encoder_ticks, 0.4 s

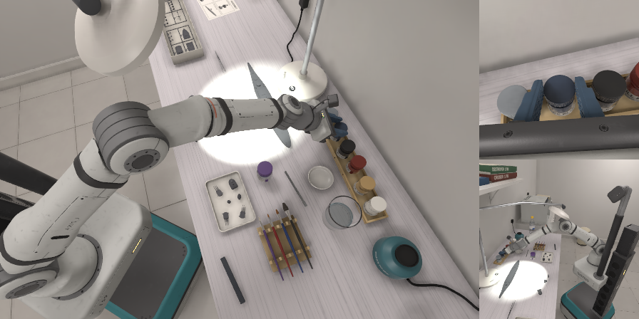R joints -57 55 70 98 -17 94, 580 668 66, 67 48 -57, 58 -82 -1, 38. Torso joints 350. Camera 515 190 718, -23 36 -91, 90 43 -6
1405,2670,2841,3167,1852,3121,38,350

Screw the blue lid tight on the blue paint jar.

1364,2735,2724,3326,1646,3103,0,349
